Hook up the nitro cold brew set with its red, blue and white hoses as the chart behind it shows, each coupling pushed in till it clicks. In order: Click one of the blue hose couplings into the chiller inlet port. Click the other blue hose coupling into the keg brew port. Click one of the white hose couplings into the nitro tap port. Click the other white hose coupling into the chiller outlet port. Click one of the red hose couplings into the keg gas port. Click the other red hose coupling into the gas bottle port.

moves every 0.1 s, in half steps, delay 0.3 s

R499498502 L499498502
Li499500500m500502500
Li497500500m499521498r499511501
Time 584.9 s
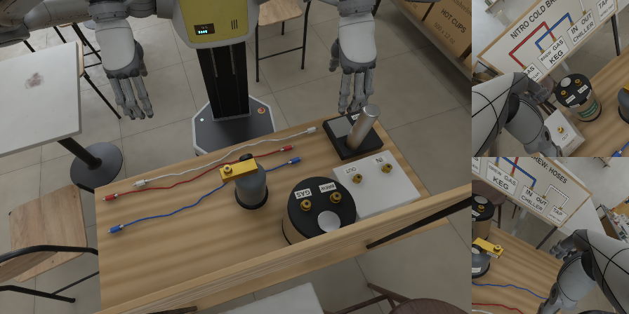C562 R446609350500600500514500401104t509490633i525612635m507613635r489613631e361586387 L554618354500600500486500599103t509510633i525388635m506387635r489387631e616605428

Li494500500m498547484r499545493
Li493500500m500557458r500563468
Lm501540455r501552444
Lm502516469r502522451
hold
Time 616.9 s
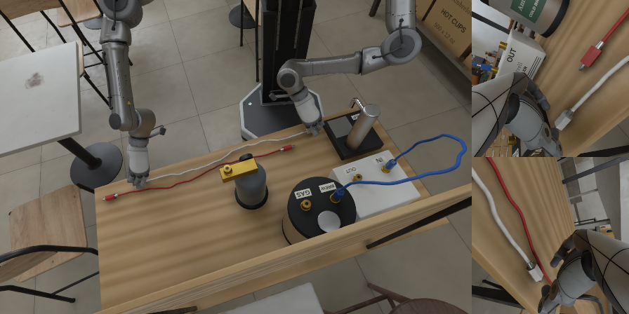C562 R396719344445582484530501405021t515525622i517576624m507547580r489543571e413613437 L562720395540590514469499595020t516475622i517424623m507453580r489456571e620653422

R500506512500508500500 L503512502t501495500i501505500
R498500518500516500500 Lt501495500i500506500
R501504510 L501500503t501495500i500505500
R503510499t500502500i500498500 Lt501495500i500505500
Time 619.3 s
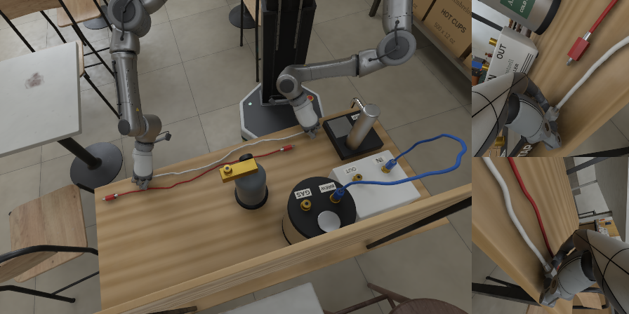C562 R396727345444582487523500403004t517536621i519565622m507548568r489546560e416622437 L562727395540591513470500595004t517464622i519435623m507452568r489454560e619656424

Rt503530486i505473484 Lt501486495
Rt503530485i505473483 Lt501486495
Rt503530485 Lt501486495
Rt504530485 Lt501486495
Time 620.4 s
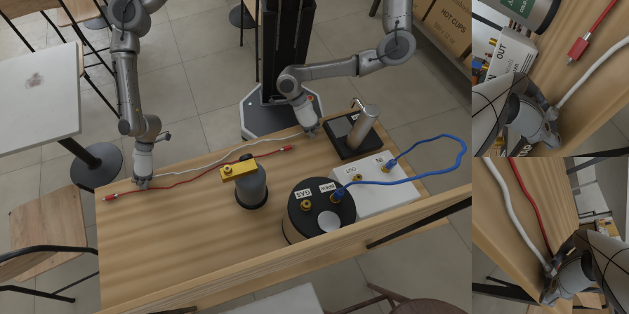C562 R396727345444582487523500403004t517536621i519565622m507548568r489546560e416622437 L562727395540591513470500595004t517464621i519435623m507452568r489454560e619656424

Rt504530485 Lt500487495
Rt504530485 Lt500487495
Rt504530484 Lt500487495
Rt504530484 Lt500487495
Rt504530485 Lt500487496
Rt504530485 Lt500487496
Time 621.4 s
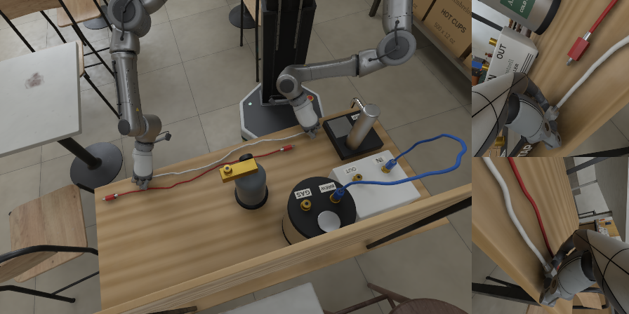C562 R396727345444582487523500403004t517537621i519565622m507548568r489546560e416622437 L562727395540591513470500595003t517463621i519435623m507452568r489454560e619656424

R506480499496500488500t504530484 L505488508498498511500t501485495i501514494e520494499
R508476498492498483500t504530484 L505488510497498515500t501485495e529496500
R514472497490496475500t504530485 L505488515496496521500t501485494e538500508
R519470496489496469500t504530485 L505486518494494527500t501485494
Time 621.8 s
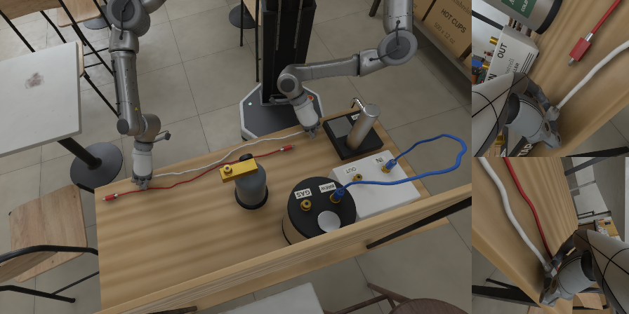C562 R396726345446583486523499403004t517537621i519565622m507548568r489546560e415621437 L562726395538591513469500595004t517464622i520434623m507452568r489454560e620656424

R524462492487496465500t504530484 L505484522494494532500t501485494
R534462491489496462500t504530484 L507484526494494532500t501484494i502515493
R542454487491496463500t504530484 L510480528494492532500t502483493i503516492
R550446482493494462500t504530484 L513478532493490533500t502479492i504519490e559506531
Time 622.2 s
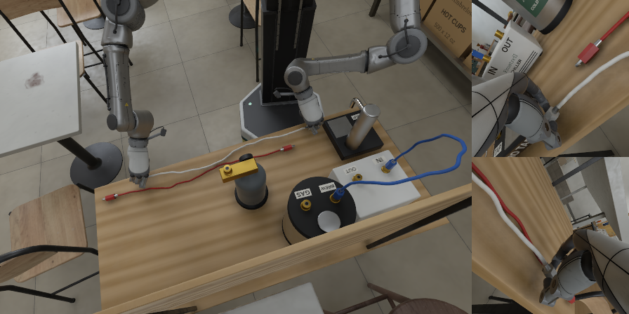C562 R399721343461590479524488404004t517537622i519566622m507549568r489546560e413616438 L562724398524597511467498594004t517464622i519434623m507452568r489454560e628656426

R556440479493494462500t504530484 L519476536491490532500t503476490i505522488
R561436475496494462500t504530484 L528474537491490532500t503473488i504525485
R567434474498494463500t504530484 L534470536491490532500t503471485i505528482
R572430473499496464500t504530484 L536468533491490532500t504469484i507529481
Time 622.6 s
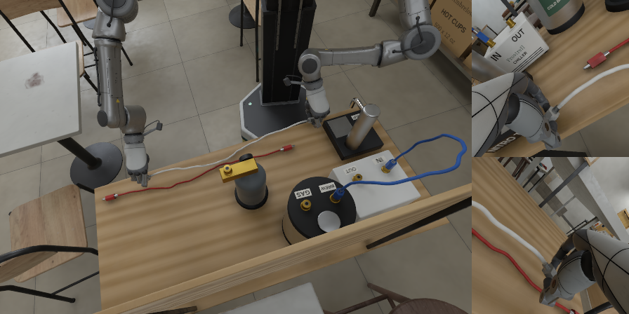C562 R408713340487595472522475406004t517537621i519566622m507549568r489546560e413606434 L563720403500600507463494592004t517463622i520434623m507452568r489454560e641658432

R575432472501498465500t504530484 L539468528489492531500t504469484e576486551
R578432472503498466500t504530484 L541468524490494530500t504469485e577478550
R579434473502498468500t504530484 L544466516492494528500t504470485e576472551
R580434475502500471500t504530484 L543464511490496527500t504470485e572466554
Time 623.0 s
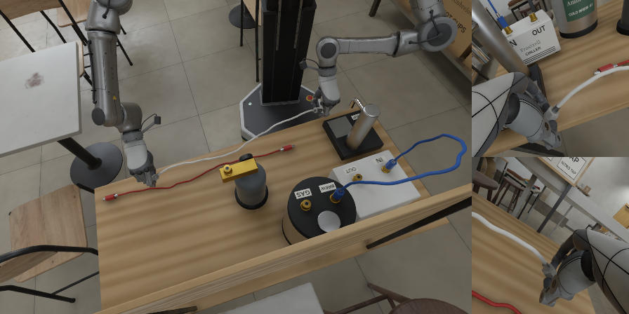C562 R421701334510595469519468407004t517537621i519566622m507549568r489546560e415597429 L567715409479598500458491590003t518463621i518434623m507452568r489454560e657658443

R582436477504500472500t504530484 L545466508490498527500t504470485e571460553
R582436477506502473500t504530484 L546468503491498525500t504470485e569456552
R582436477506502475500t504530484 L546468499492500523500t504470485e565452551
R583434478505502477500t504530484 L547468497490502522500t504470485e560446551
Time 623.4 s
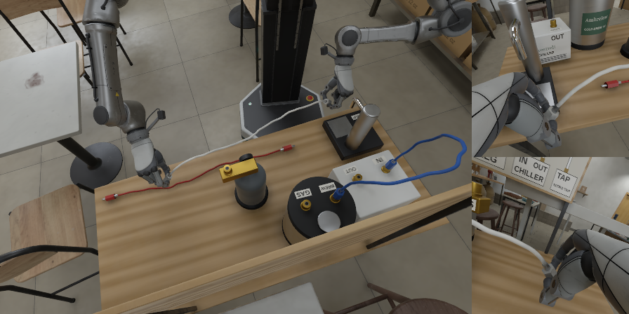C562 R440685328535589471511466407004t517537621i519566622m507549568r489546560e418589425 L576706413458590491456488589003t518462621i518434623m507452568r489454560e672653454

R584436480505504477500t504530484 L548472493490502522500t503470485e557444548
R584438480507504478500t504530484 L546476492490504522500t503470485e551444547
R586440484506502480500t504530484 L541478488491504521500t503470485
R591444487505504482500t504530484 L535480482493504519500t503470485
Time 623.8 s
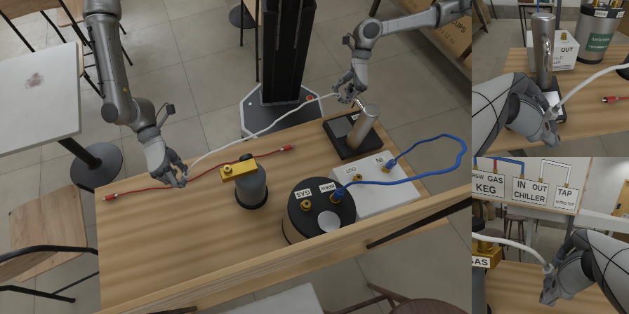C562 R458672322551582474503468405004t517537621i519566622m507549568r489546560e422582421 L585699413443581486458486590003t518462621i518434623m507452568r489454560e686643465

R594448494505504484500t504530484 L525482476494506517500t503473487i506527484
R595454500505502484500t504530484 L517484473495506516500t502475489i505525486e509494530
R598458506505502484500t504530484 L510484470493504515500t502478491i505522488m500499499e501514532
R601464510504502486500t504530484 L503484469493504515500t502476489i505524486e494522527
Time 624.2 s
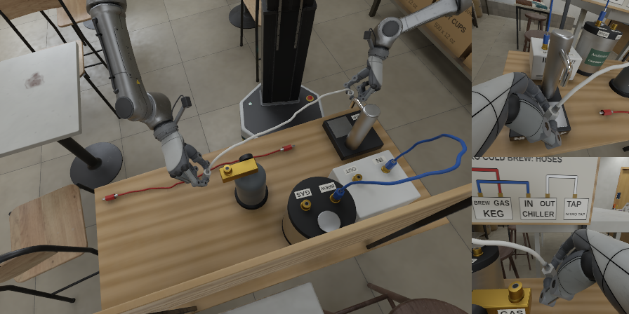C562 R477659318561575476496472404004t517537621i519566622m507549568r489546560e426576418 L592694409431571483463486592003t518462621i518434623m507452568r489454560e695633474

R601466510506502487500t504530484 L502486468493504515500t502478491i505522489e494520517
R602470508506502487500t504530484 L502486468494504513500t502481493i504519491e491522513
R603474507506502487500t504530484 L503488469492504512500t501485494i503515493r500499499e489528517
R606478506504500486500t504530484 L507492471492504512500t501486495r500499500e489528517
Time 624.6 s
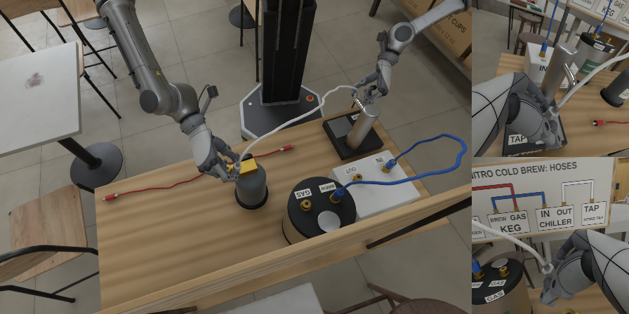C562 R498651319568569477491477403004t517537621i519566622m507549568r489546560e428575416 L594691403424562484468486594004t518463621i518434623m507451567r489454560e696633480

R606480506503500488500t504530484 L509494475492506512500t501485494
R606486506505500489500t504530484 L508494477492506512500t501485494i501514493m500500501
R606494506506500490500t504530484 L511496476492506512500t501485494
R606504506506500490500t504530484 L514500478492506512500t501485494
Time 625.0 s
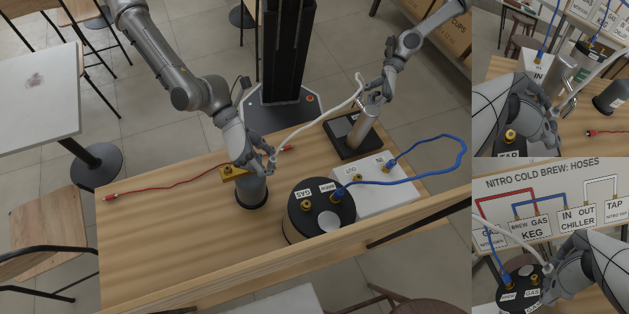C562 R520645320574564480488483402004t517537621i519566622m507549568r489546560e431585412 L595688396418555484473488595004t517464622i520434623m507451567r489453559e694638483

R606514506506502490500t504530484e566558464 L516504482492508509500t501485495
R601524506506502490500t504530484 L519508486492508509500t501485495
R599536509505504492500t504530484 L522516488492510509500t501485494r500501500
R594546508505504492500t504530484 L523522491493510507500t501485494
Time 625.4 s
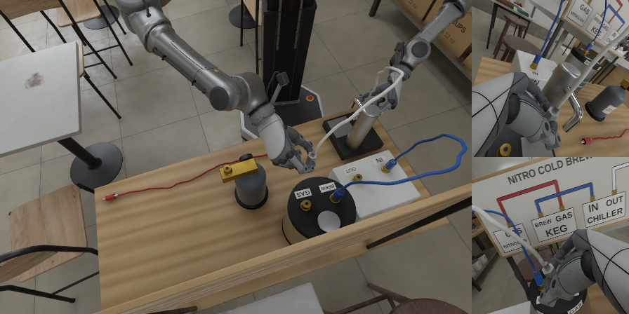C562 R540644321578560483488488402004t517537621i519566622m507549568r489546560e440598406 L597687391413547485478490597004t517464622i519434623m507451568r489453560e692643486

R589556510506504494500t504530484 L523528494492512505500t501485494
R583564508505504496500t504530484 L523534498492512505500t502483493i503516492
R571564508505504496500t504530484 L519538500493510503500t502484494i503515493
R555556507t504530484 L515534503496508502500t502481492i503518491
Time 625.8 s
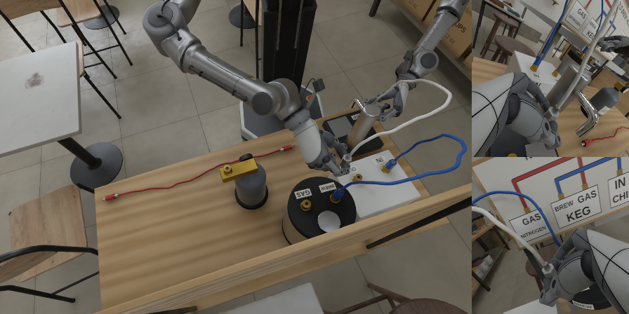C562 R565651322582555485485495401004t517537621i519566622m507548568r489546560e454611401 L602691388409541490487495599004t517464622i519434623m507451568r489453560e688649490

R538542508501502498500t504530484 L508526503497506501500t503478490i503521488
R525532506t504530484i506473484 L505518503t503476489i502523487
R512518503t504530484 L501510503498502499500t502482493i502518491m500500499r500499499
R503506502500502500500t504530484 Lt502486495i503514494
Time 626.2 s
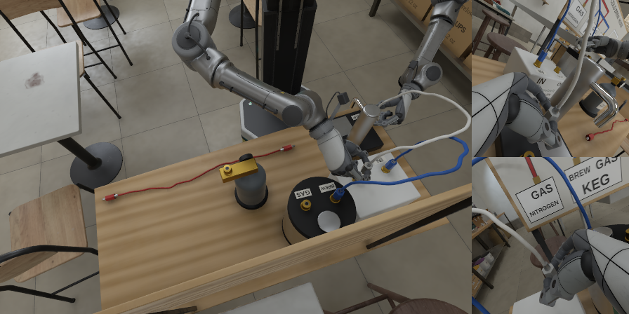C562 R579663323583553486484499401004t517537621i519566622m507548568r489546560e469623400 L606698387408538495494499600004t517464622i521434623m507451568r489454560e683655491

Rt504530484 L499498502t502486495
Rt504530484 Lt502486495r500500501
Rt504530484 L499498502
Rt504530484
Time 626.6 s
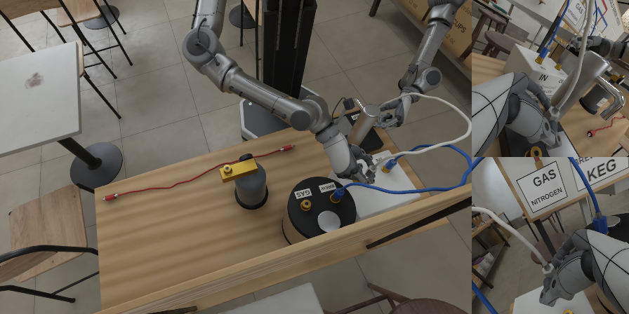C562 R584669323583553485483500402004t517537621i519566622m507548568r489546560e473627400 L607701388407538497497500600004t517463621i522434623m507451567r489453559e682656491

Rt504530484
R493498503t503530484 L496498502
Rt503530484 L494498501
Rt503530484
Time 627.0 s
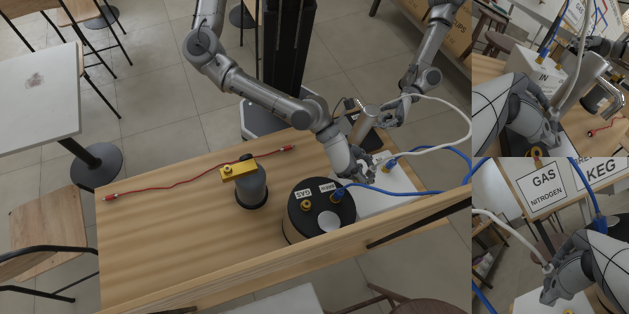C562 R584669323583553485482500402004t517537621i519566622m507548568r489546560e473628400 L607701388407538497497500600004t517463622i520434624m507451567r489453560e682656491

Rt503530484
Rt503530484
Rt503530484
Rt503530484
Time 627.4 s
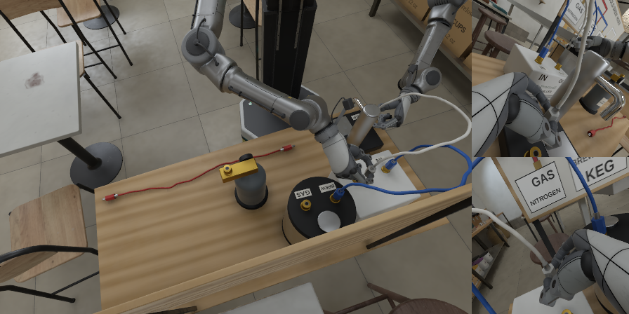C562 R584669323583553485482500402004t517537621i519566622m507548568r489546560e473628400 L607701388407538497496500600004t517463622i520434624m507451567r489453560e682656491

Rt503530484
Rt503530484
R498502506t503530484 L500498504
R500518514502502501500t503530484 L500500519505498496500
R503538525505502503500t503530484 L500504533508496491500
R504552531506502502500t503530484 L501506539509496487500t503484494i501516492m500501501
R503556528504502500500t503530484 L501508536508498488500t503480492i502519490
R501544517t503530484 L498512522t504477490i504522488
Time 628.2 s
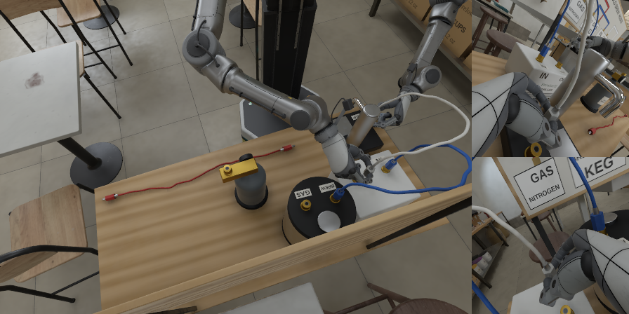C562 R584672325583554485482501402004t517537621i519566622m507548568r489546560e473629401 L607702390408540497495498600004t517463622i520434624m507451567r489453560e683655492

R498528506t503530484 L497516508501500498500t504474488i505524486
R496518502t503530484 L497518501t504479491i504520489m500499499r500500499
R496514502t503530484 L497516501t503485495i502515493
R498514503t503530484 L499514502t503486495i502514493
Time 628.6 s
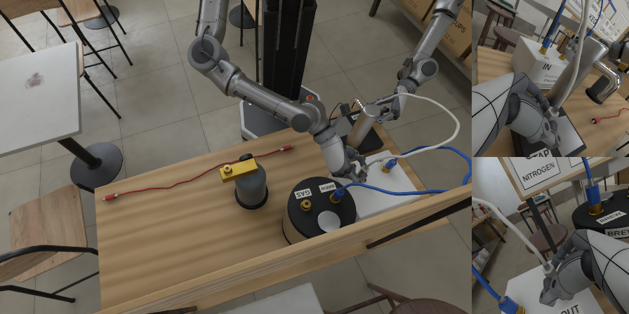C562 R585682329582555486481503402004t517537621i519566622m507548568r489546560e474636404 L607705396411545497494494600003t517463622i519434623m507452568r489453560e687651495

R501512503t503530484 L499512502
R500510504502500501500t503530484 L501514503501500498500t503482493i503517491r500500501
Rt503530484 Lt504479492i504520490m500500501
R499506502t503530484 Lt504477490i505523487
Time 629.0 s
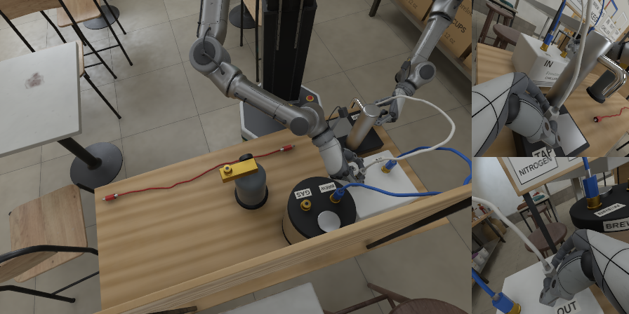C562 R585686329583555485481503402004t518537621i519566622m507548568r489546560e475638405 L607708395411545497494494600004t517463621i519434623m507451567r489453559e685653495

Rt503530484 Lt503474488i506526484
Rt503530484 Lt503471486i506529482
Rt503530484 L501510503t503470486i506529481
Rt503530484 L502504504t503470486i506529481
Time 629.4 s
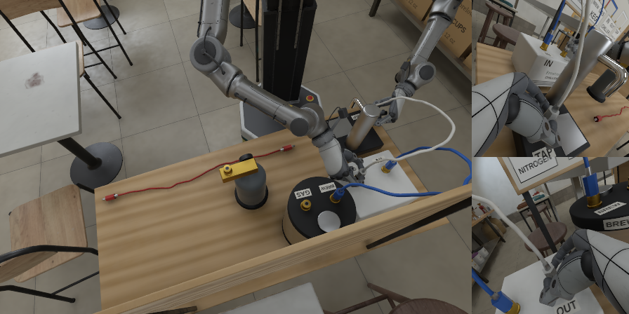C562 R585686329582555486481503402004t518537621i519566622m507548568r489546560e476638405 L607708395411545497494494600004t518463621i518434623m507451568r489453560e685653494

Rt503530484 L502498504t504470486
Rt503530484 L501498503t504470486
Rt503530484 L499498502t504470485
Rt503530484 Lt504470485
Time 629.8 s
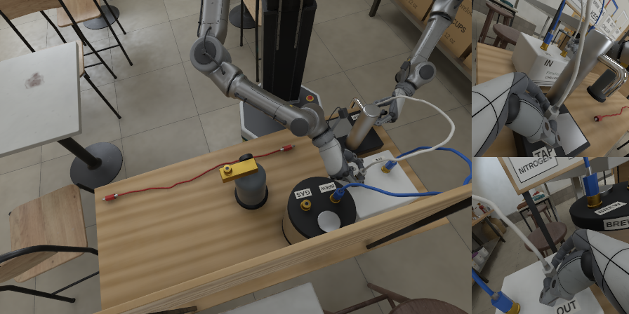C562 R585686329582555486481503402004t518537621i519566622m507548568r489546560e476638405 L607708395411546497494494600003t518463620i519434622m507451568r489453560e685653494

Rt503530484 Lt504470485
Rt503530484 Lt503474489i505526485m500500499r500500499
Rt503530484 L499500502t502479492i504521489m500499497r500499498
Rt503530484 L499502502t502484495i503516493
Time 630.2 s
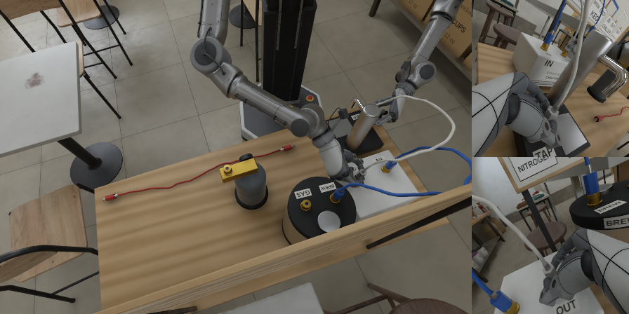C562 R585687329582555486481503402004t518537621i519566622m507548568r489546560e476638405 L607708395411546497494493600003t518462621i519434622m507451568r489453560e685653495

Rt503530484i506472483 Lt502483494i504517492m500500499
Rt503530484 L498504503t502479492i504520490m500501501r500501500
Rt503530484 L499502502t503476489i502523486m500501502r500501501
Rt503530484 L497496501t502481492i500519490m500500501
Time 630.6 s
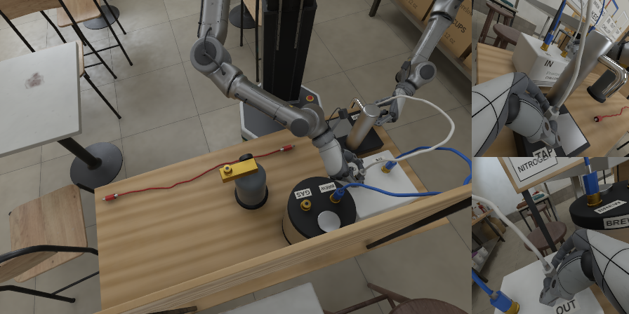C562 R585687329582555486481503402004t518537621i519566622m507548568r489546560e476638405 L607708395411546497494494600004t517463621i520434623m507450565r489452559e685653495

Rt503530484 L498496503t502484494i503516493
Rt503530484 L498498503t502484494i500515493
Rt503530484 L499502502t502485494i496514493
Rt503530484 L499506502m500501501
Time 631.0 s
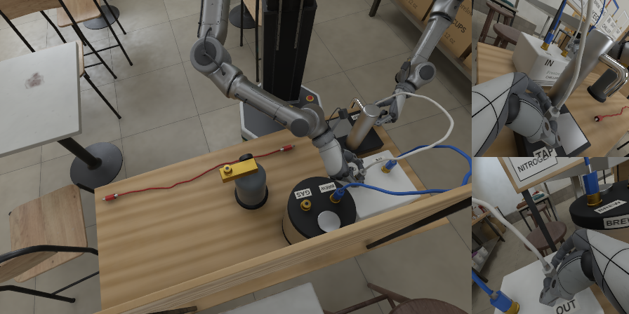C562 R585687329582555486481504402004t518537621i519566622m507548568r489546560e476638405 L607708395411546497494493600004t517463621i524435623m507451567r489453560e685653495

Rt503530484 L499506502t503484494i502516493
Rt503530484 L498506503498500499500t503480492i504519491
Rt503530484 L498506503t504477490i505522489
Rt503530484 L499506502498500499500t504474488i503524486
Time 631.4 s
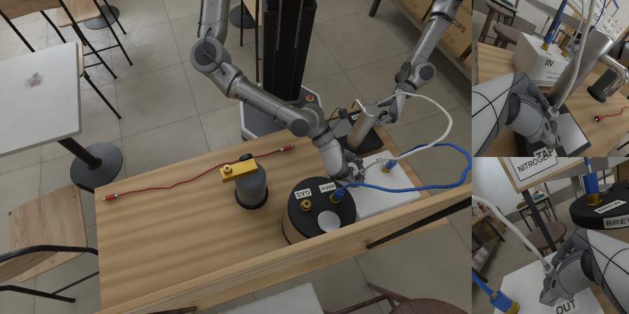C562 R585687329582555486481504402004t518537621i519566622m507548568r489546560e476638405 L607709395411546497494494600004t517463622i518434623m507451567r489453560e685653495

Rt503530484 Lt505471486i502527483
Rt503530484 L498504503t505468484i507529481
Rt503530484 L500502504498502499500t505469484
Rt503530484 L499504502t505469484
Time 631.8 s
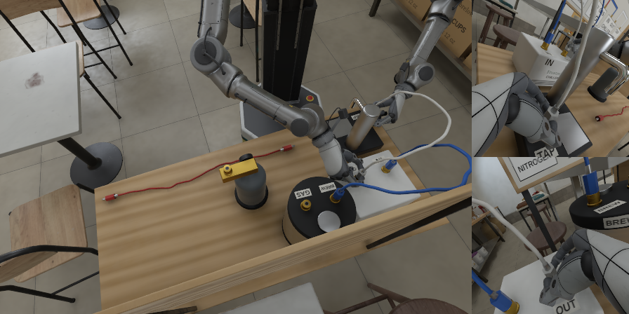C562 R585687329582555486481503402004t518537621i519566622m507548568r489546560e476638405 L607709395411546497494495600003t518463621i518435623m507452567r489453560e684654495

Rt503530484 Lt505469484
Rt503530484 L499506502498500499500t505469484
Rt503530484 Lt505469484
Rt503530484 L501506503499500497500t505469484
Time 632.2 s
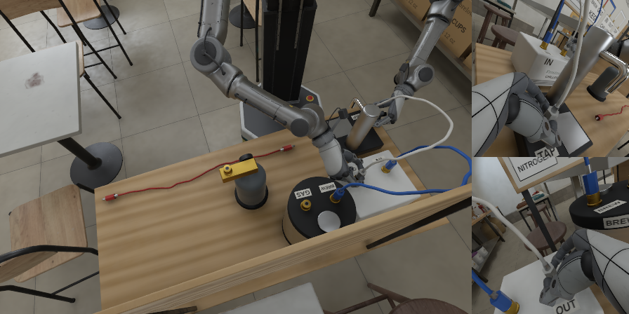C562 R585687329582555486481504402004t518537621i519566622m507548568r489546560e476638405 L607710395411546497495496600003t518463621i519435623m507452567r489453560e684655495

Rt503530484 Lt505469484
Rt503530484 Lt505469484
Rt503530484 L499504502501500498500t505469484
R499498502t503530484 L499498502500500500500t505469484
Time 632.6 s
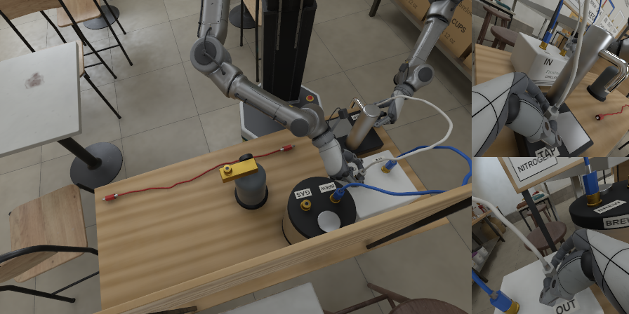C562 R585687329582555486481503402004t518537621i519566622m507548568r489546560e476638405 L607710395412547497495497600003t518463621i519435623m507452567r489453560e683655495

Rt503530484 Lt505469484
Rt503530484 Lt505469484
Rt503530484 Lt505469484
Rt503530484 Lt505469484
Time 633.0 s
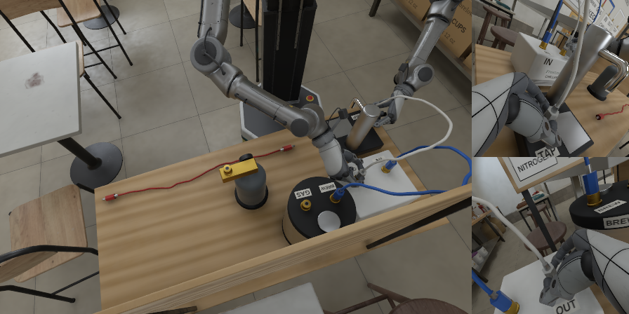C562 R585687329582555486481504402004t518537621i519566622m507548568r489546560e476638405 L607710395412547497495497600003t518463621i519435623m507452567r489453560e684655495

R498500503t503530484 L499500502t505469484
R498508503t503530484 L499508502t505469484
R498516503t503530484 L499516502t505469484
R499524502t503530484 L499524502t505469484
R499530502t503530484 L500528500t505469485
R497534501t503529485i505472482 L500530500t503470485
R497532501t503529486 L502528501t503469486
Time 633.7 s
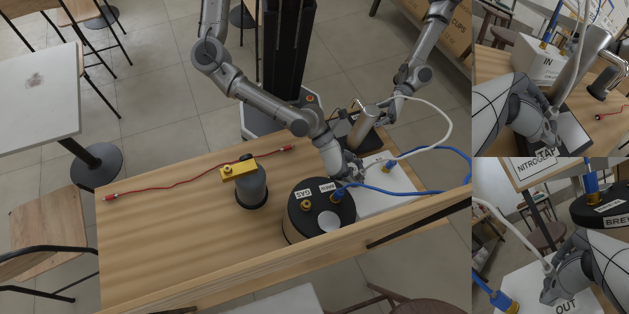C562 R585687329582555486481503402004t518537621i519566622m507548568r489546560e476639405 L607710395412547497495497600003t518463621i519435623m507452567r489453560e683656495

R497528501t503529486 L502528501t503469486
Rt503529487 Lt503469486
Rt503529487 Lt503469486
Rt503529487 Lt503469486
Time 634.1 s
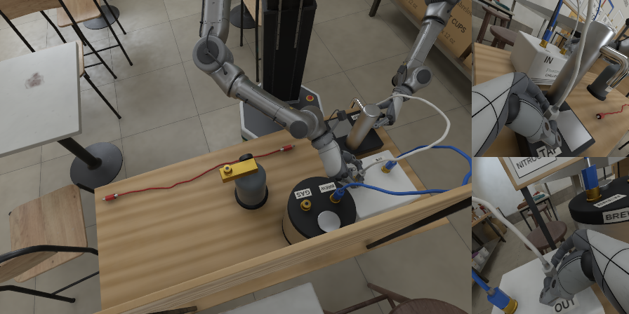C562 R585689329583554486481503402003t518538620i520566622m507548568r489546560e478639405 L607712395411546497495498600003t518463620i519435622m507452567r489453560e681657494

Rt503529487 Lt503469486
Rt503529487 L502522501t503469486
R497524501t502522491i503478488 L502520501t502476491i504522488
R497512501t501508498i501492497 L502510501t500492498i501508497
R496498502t500499500i500500501 L502500501t500501500i499500500
R496496502 L500498500i499500500
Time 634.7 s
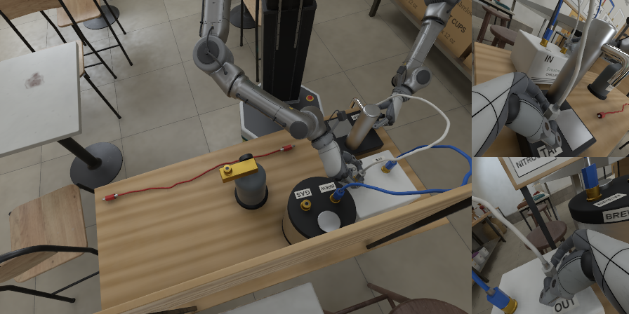C562 R585689329583554486481503402003t518537620i520566621m507548568r489546560e478639405 L607713395412547497495498600003t518463620i519435622m507452567r489453560e681658494

Ri500501500 L499498502
Rt500501500 Lt500499500i500499500
R498496503t500498500i500503499 Lt500501500i500497500
Lt500502499i500497499
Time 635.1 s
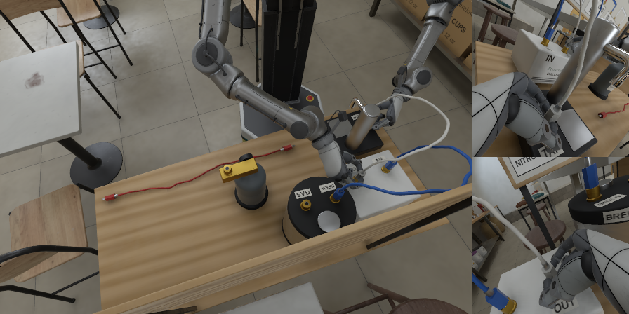C562 R585689329582556486481504402007t517535621i520567623m507548568r489546560e476639405 L607713395412547497495497600007t517467621i519434622m507452567r489453560e682657494

Rt500498500
Rt500498500i499501500m500499504r500499503 Lt500502500i500498500m500501503r500501502
R496498502t499496501i498503501m500499506r500498506 L501498503t499503501i499496501m500501506r500502506
R488492507t499493501i498505501m500500506r500497507 L507494504t499506502i499494502m500500506r500503508
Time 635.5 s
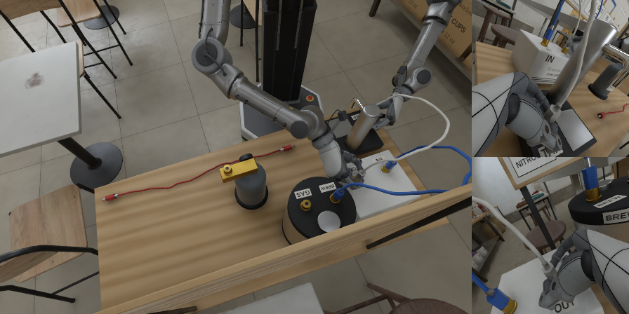C562 R585689329582555486481504402010t517533621i520570622m507548568r489546560e476639406 L607713395412547497495497600010t517468620i518431622m507452567r489453560e682657495

R476486511499498502500t499494501i498505501m500500507r500499506 L515490507499500497500i499495501m500500507r500502507
R464482519498498503500i499503501m500500506r500500505 L518486512497498493500t499504501m500500506r500501505
R453480529497496508500r500500503 L520486520498496489500m500501505r500500503
R440480545497492512500r500500502 L522490533496492483500i500499500r500500502
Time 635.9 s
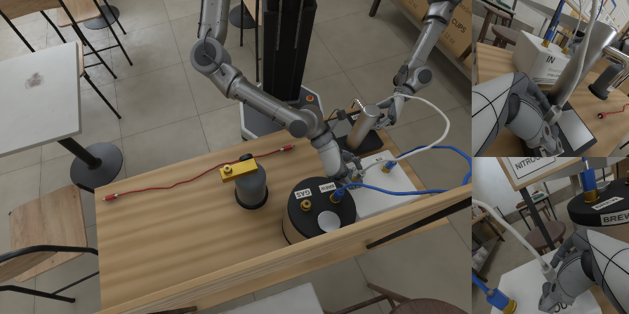C562 R584688329582555486481504402015t516529621i518573623m507548573r489544566e475639406 L608712395412547497495497600015t516471621i518427623m507452573r489456565e683656495

R430478557496488517500m500500501 L519492541495490478500
R426482564496488521500 L515496547496488473500m500500501
R426484564494486525500 L510498551495486471500
R428488563494484525500 L504500553495484471500
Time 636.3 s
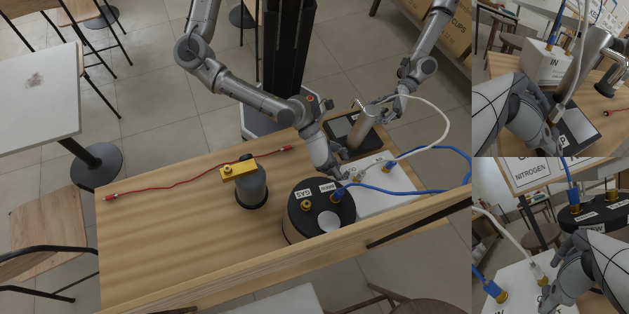C562 R572684336578561487484500401020t516525622i517576624m507548579r489544571e464637407 L613710400417555492491500600020t516475622i517424623m507453580r489457571e686652500

R432492561495484526500 L501502550496484469500
R433494559495486526500 L498504551496484469500e509482523
R433496559494486525500 L496504554496484469500
R432500558494486525500 L495504556498484470500
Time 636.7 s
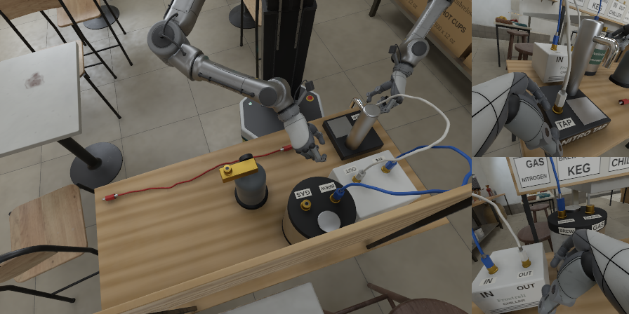C562 R559682348569571490493494400020t516525622i517576624m507547580r489544571e447628411 L616710409430569483482505598020t516475622i517423623m507453580r489457571e689646511

R432504554495486526500 L493506555498484470500
R433508545495486526500e461450516 L493506552500484471500
R436510537494486527500e468452513 L494506546501482472500
R444512524494488525500e478460508 L495504537505484474500
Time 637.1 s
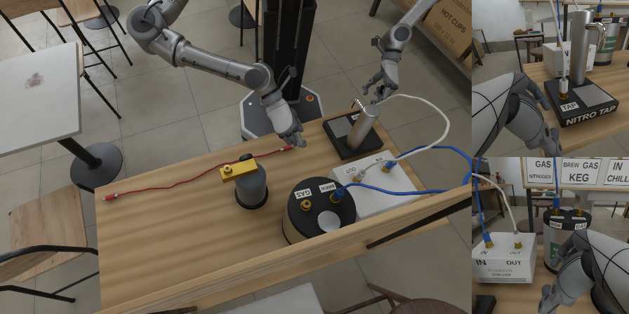C562 R542682362555583492505488401020t516525622i517576624m507547580r489544571e434620415 L617712421453584473471514595020t516475622i517423623m507453580r489457571e690644517

R455514514496490521500e485472505 L496504528507488478500
R468512506497492515500e492480502 L498504518505492484500
R477508502498496511500 L498502511504494491500
hold
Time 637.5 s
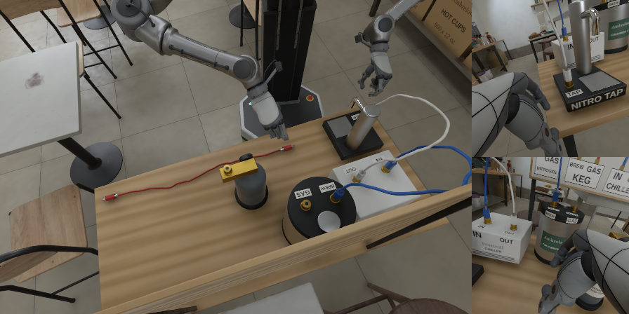C562 R529685368540591492516485402020t516525622i517576624m507547580r489544571e427611419 L617713430473592470463519591020t516475622i517423623m507453580r489457571e686648522

R496500502501498503500
L502500501501500498500
hold
hold
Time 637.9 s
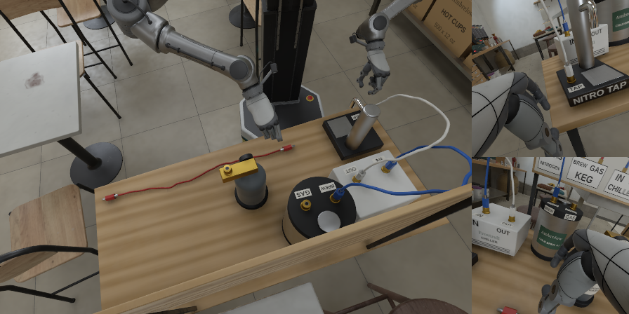C562 R525686368534594492519485403020t516525622i517576624m507547580r489544571e426608420 L617713432480594471461519590020t516475622i517423623m507453580r489457571e683651523

hold
hold
R502498501
hold
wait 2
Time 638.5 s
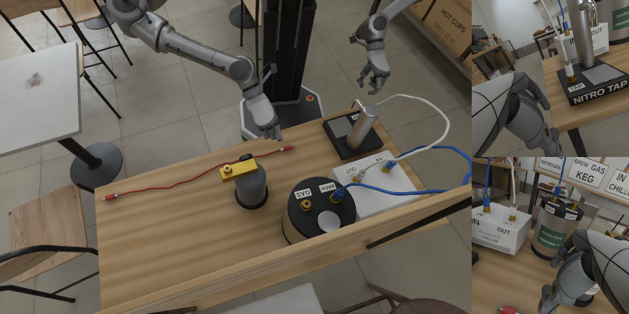C562 R525686368534594493520486403020t516525622i517576624m507547580r489544571e426608419 L617714432480594472461519590020t516475622i517423623m507453580r489457571e683651523

B501497499
B504490495
B508479490
B512468485
B515458480
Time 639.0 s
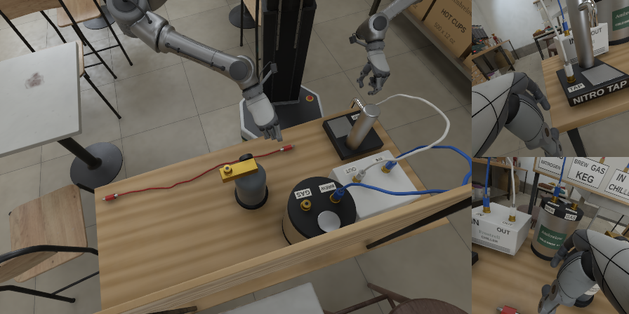C562 R524686368533594493520486403020t516525622i517576624m507547580r489544571e425608419 L616714431480594472461519590020t516475622i517423623m507453580r489457571e683651522

B518450476
B521444473
B522439471
B522437469
